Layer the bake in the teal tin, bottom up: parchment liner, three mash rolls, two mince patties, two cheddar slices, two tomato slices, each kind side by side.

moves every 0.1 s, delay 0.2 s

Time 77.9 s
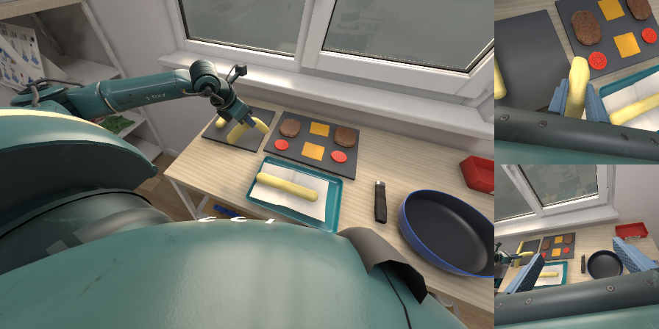C552 R601495249523545586596505472110e616527162 L503593365549582531554500416026e406551323 E531552

L518499462500520500500
L518499462500519500500
L518500461500520500500
L518499461500520500500
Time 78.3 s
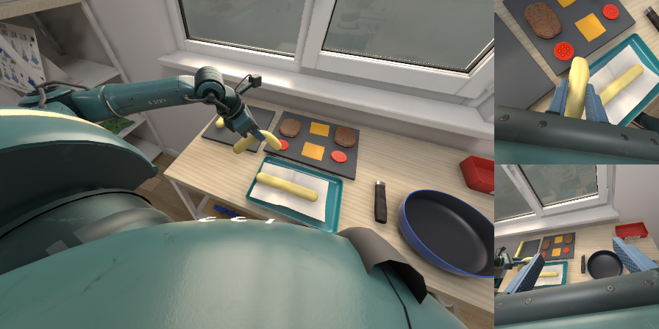C552 R601495249523545586596505472110e616527162 L511593350555582516527500404026e408553324 E531552

L518499462500520499500
L518499462499519500500
L517500462500520500500
L517500461500520500500
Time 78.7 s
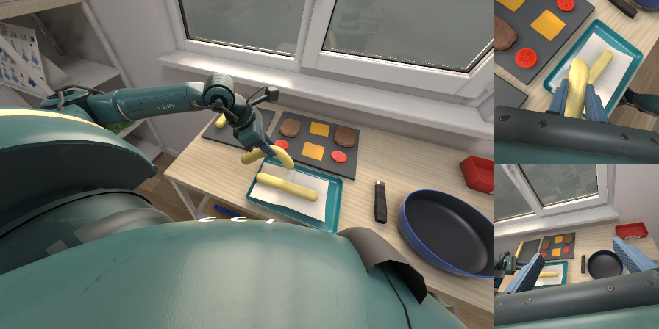C552 R601495249523545586596505472110e616527162 L519593333558582500499500400025e413556327 E531552

L516502463500519500500
L515505466500517500500e521508508
L511516476500513499500
L506526486499507499500
